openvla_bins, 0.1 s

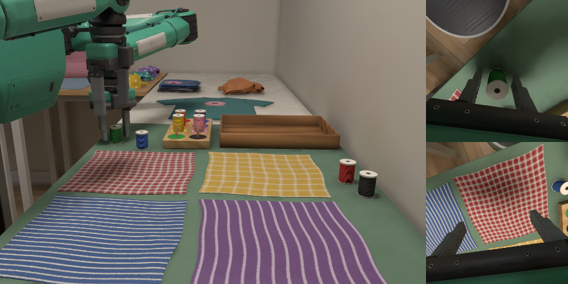R -206 -80 816, -1 96 30, 17 -29 94, 110. L -263 -22 1073, 0 96 30, 81 -17 56, 51. Base. Camera 321, 1 -96 -29

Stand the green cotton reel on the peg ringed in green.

128 128 128 128 128 128 255 128 129 128 128 128 128 119 128 128 128
